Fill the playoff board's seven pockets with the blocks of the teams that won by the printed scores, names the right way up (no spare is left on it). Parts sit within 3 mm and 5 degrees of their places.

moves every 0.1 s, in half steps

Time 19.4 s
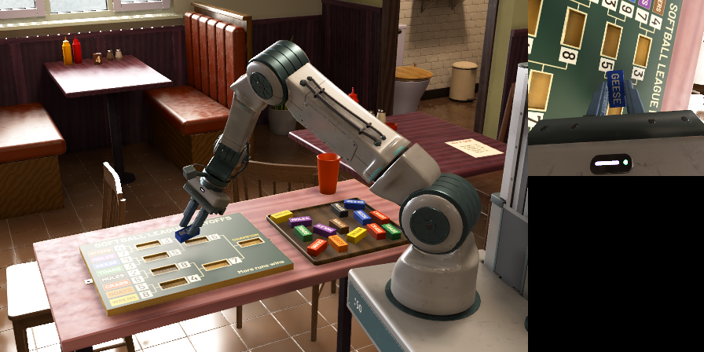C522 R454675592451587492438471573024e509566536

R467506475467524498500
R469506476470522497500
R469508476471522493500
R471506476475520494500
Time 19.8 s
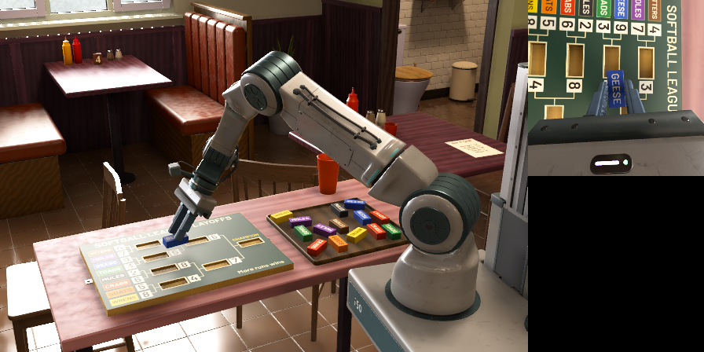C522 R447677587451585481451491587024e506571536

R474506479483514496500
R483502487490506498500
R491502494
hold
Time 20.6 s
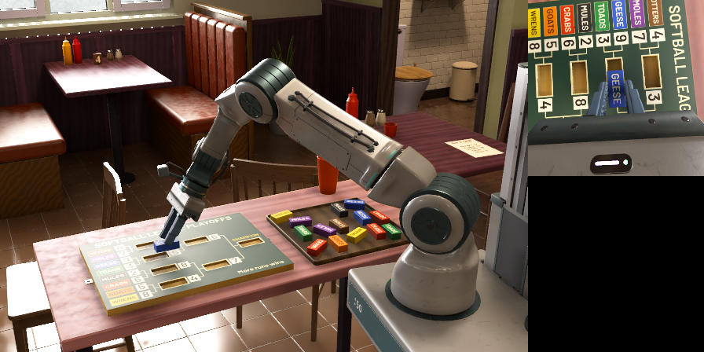C522 R442678583453586478457500590024e504574535

R476508488504500493500e477516476
R471512484504500493500e475520477
R475514485503500495500
R484512492503500497500
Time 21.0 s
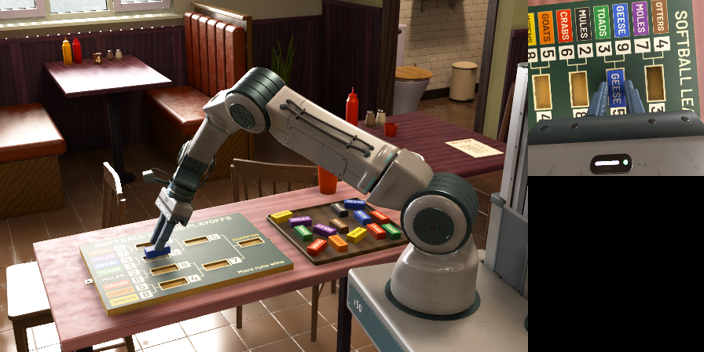C522 R437681580457588480457500590024e500577531

R493514496500500498500
R496514499
R500516500
R502514500
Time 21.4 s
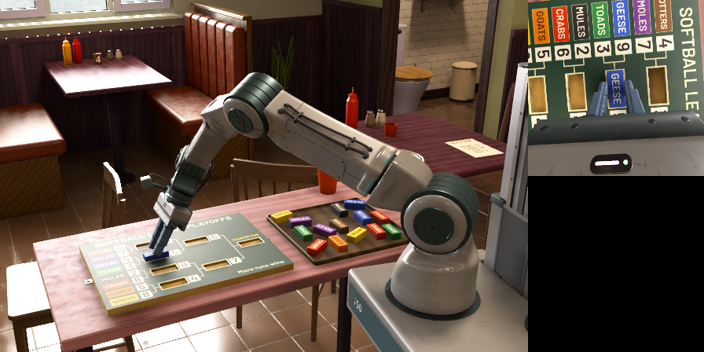C522 R436683580458588480457500590024e499579531

R502508500
hold
hold
R500506500500500498512
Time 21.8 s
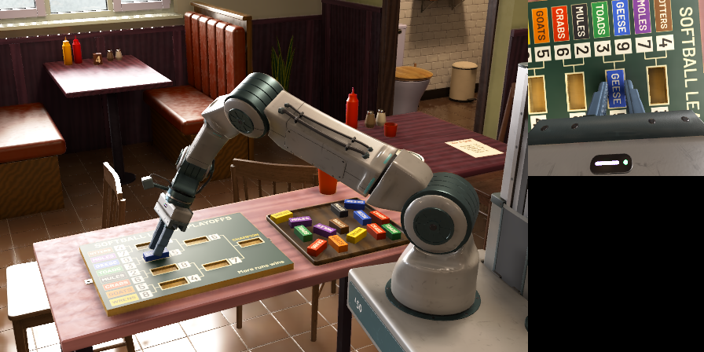C522 R436684580457588479457500590024e499580532

hold
R500506500
hold
hold
hold
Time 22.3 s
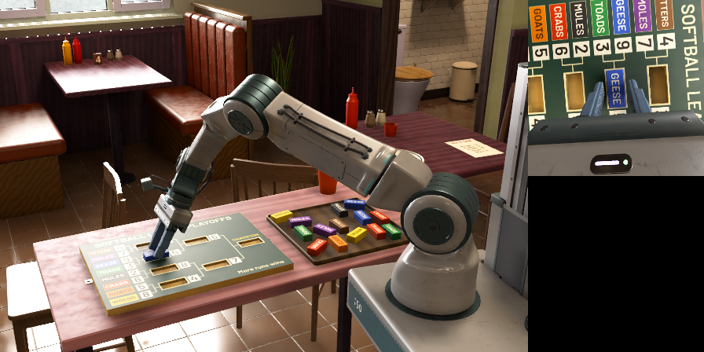C522 R437685580458588480457500590036e499580532

R500486500
R502472500
R515458506
R533454516500502500500
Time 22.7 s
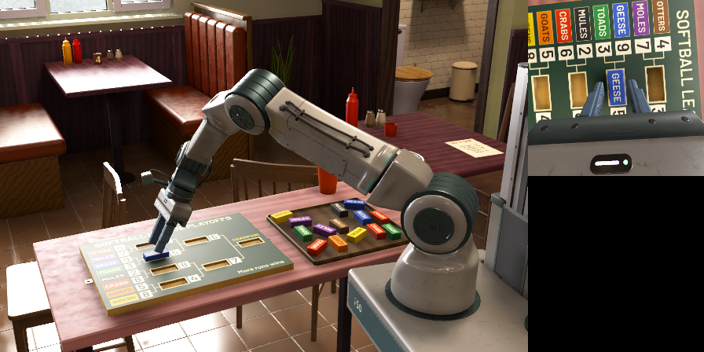C522 R438680581458588480457500590036e500577531

R560458533500504502500
R583470546500506502500
R598480551500506502500
R602486552500506502500
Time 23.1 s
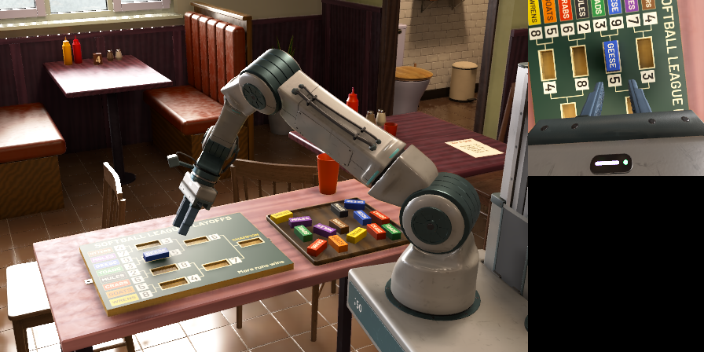C522 R453673589456588481460500592036e507568535

R602492552500508502500e537482534
R602496554500508502500e534488535
R602498554500508502500e538492538
R604500555500506502500e541496543
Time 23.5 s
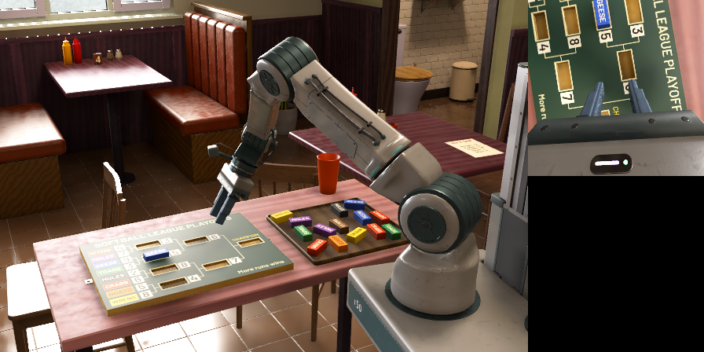C522 R475671600453587484466499594036e516565542

R602502552497506503500
R600502552499506504500
R602506554500508502500
R602508554500508502500
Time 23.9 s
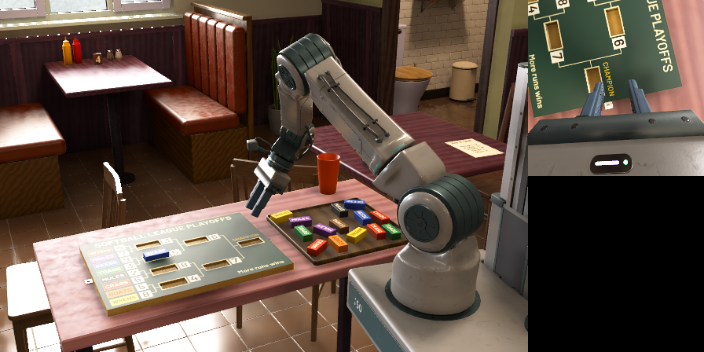C522 R496672612450586485470499596036e525565552

R602510554498508501500
R602510552500506502500
R593510548500506502500
R581510541499506504500e538526538
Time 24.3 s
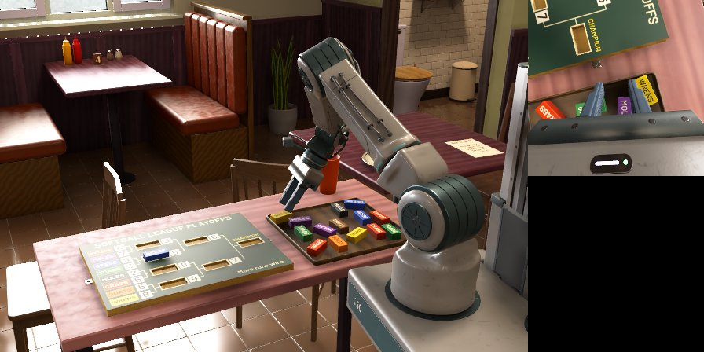C522 R517674622448585487475500597036e535569562

R558506531500506502500
R536504519
R516502508
hold
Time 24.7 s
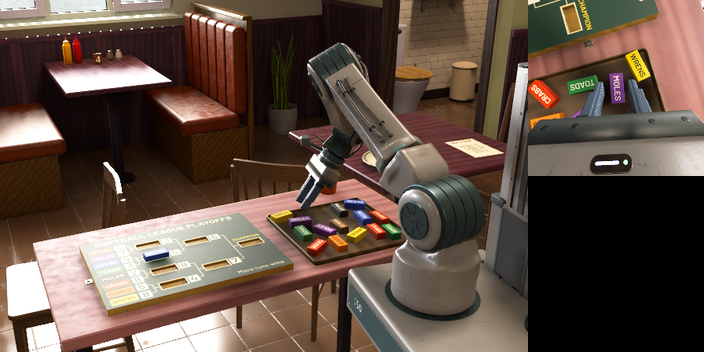C522 R526675627447584488478500598036e540572566

R500500500
hold
R498500500
R496510499
R494520499
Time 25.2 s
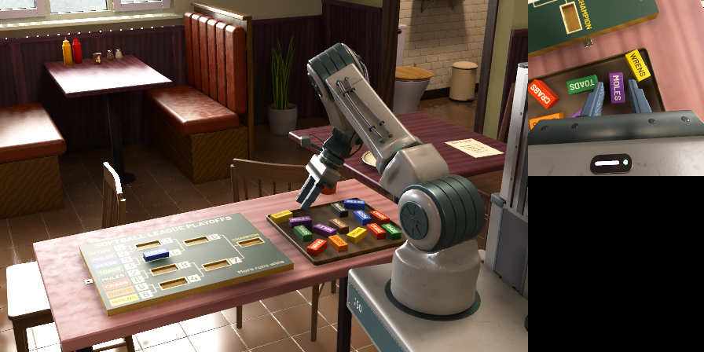C522 R526676627447584488478500598036e539572566

R494532499
R496538499
R498534500
R498524500
